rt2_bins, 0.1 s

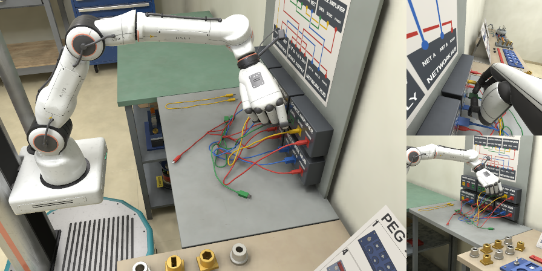R 772 -175 165, 42 -2 -91, -11 -99 -3, 1, tips 22 51 155, 26 81 157, 9 65 88, -14 62 78, -32 60 71. Base. Camera 428 -953 775, 11 78 -62, 99 -16 -3

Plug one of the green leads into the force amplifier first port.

0 130 128 128 128 128 128 255 128 128 128 128 128 128 128 128 128 128 128 128 128 128 128 128 128 128
